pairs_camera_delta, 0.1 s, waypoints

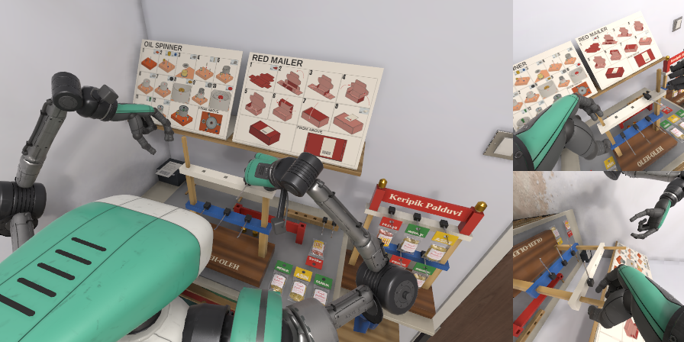R 24 31 687, 23 19 95, -93 -25 27, 16, tips 15 25 124, 15 68 126, 6 43 74, -10 40 66, -21 39 59. L -251 -73 690, 33 77 55, -48 63 -61, 43, tips 15 -18 125, 24 -76 126, 7 -76 126, -10 -40 66, -21 -39 59. Base. Camera 841, 3 -81 -59

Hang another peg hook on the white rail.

R: position x=+32 y=+5 z=-4 rotation rx=-2.2 ry=-0.6 rz=+0.6 grip=+1 thumb thumb_x=+0 thumb_y=+0 thumb_z=+0 index index_x=+0 index_y=+0 index_z=+0 middle middle_x=+0 middle_y=+0 middle_z=+0 ring ring_x=+0 ring_y=+0 ring_z=+0 little little_x=+0 little_y=+0 little_z=+0 | L: position x=+1 y=+0 z=+0 grip=+1 thumb thumb_x=+0 thumb_y=+0 thumb_z=+0 index index_x=+0 index_y=+1 index_z=+0 middle middle_x=+0 middle_y=+1 middle_z=+0 ring ring_x=+0 ring_y=+0 ring_z=-1 little little_x=+0 little_y=+0 little_z=+0 | base forward=+0 left=+0 turn_left=+0.0
